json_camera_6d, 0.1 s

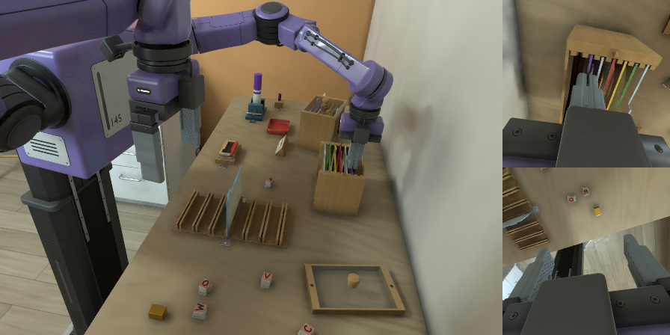R -109 -20 498, -3 84 53, -33 50 -80, 94. L 258 -13 898, -3 85 53, -98 -13 15, 2. Base. Camera 593, 4 -84 -53
{"right": {"position": [-0.109, -0.020, 0.498], "rotation": [0.944, 0.202, -0.260, -0.328, 0.496, -0.804], "gripper": 0.094}, "left": {"position": [0.258, -0.013, 0.898], "rotation": [-0.195, 0.518, -0.833, -0.980, -0.131, 0.148], "gripper": 0.002}, "base": [0.000, 0.000, 0.000]}

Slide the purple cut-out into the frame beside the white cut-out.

{"right": {"position": [-0.109, -0.020, 0.498], "rotation": [0.944, 0.202, -0.260, -0.328, 0.496, -0.804], "gripper": 0.094}, "left": {"position": [0.258, -0.013, 0.898], "rotation": [-0.195, 0.520, -0.832, -0.980, -0.132, 0.148], "gripper": 0.028}, "base": [0.000, 0.000, 0.000]}
